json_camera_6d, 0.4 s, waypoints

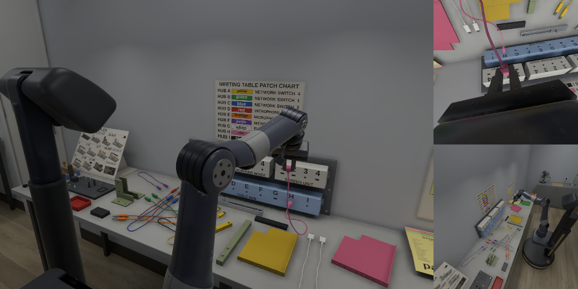R 252 79 892, 16 66 74, -95 -8 28, 16. Base. Camera 640, -1 -96 -29
{"arm": {"position": [0.252, 0.079, 0.892], "rotation": [-0.249, 0.750, -0.613, -0.955, -0.084, 0.285], "gripper": 0.016}, "base": [0.000, 0.000, 0.000]}

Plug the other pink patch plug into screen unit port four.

{"arm": {"position": [0.349, 0.127, 0.960], "rotation": [-0.360, 0.741, -0.567, -0.901, -0.119, 0.417], "gripper": 0.001}, "base": [0.000, 0.000, 0.000]}
